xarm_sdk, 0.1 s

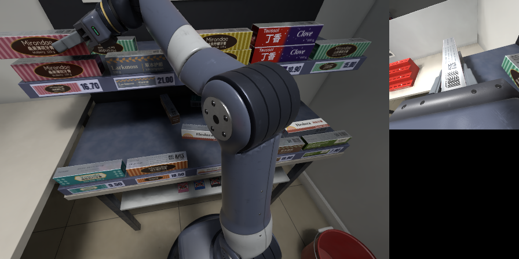R 482 378 367, 2 94 -34, 100 -1 4, 39. Base. Head -10 46. Camera 20 140 493, 69 -12 -72, -17 -99 0
arm.set_servo_cartesian([482.0, 378.0, 367.0, 173.6, -69.9, 95.5])
arm.set_gripper_position(303)
base.move(0.0, 0.0, 0.0)
head.move(-9.8, 45.8)

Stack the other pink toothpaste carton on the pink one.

arm.set_servo_cartesian([496.0, 379.3, 357.1, 180.2, -70.4, 89.7])
arm.set_gripper_position(1)
base.move(0.1, 0.1, 0.0)
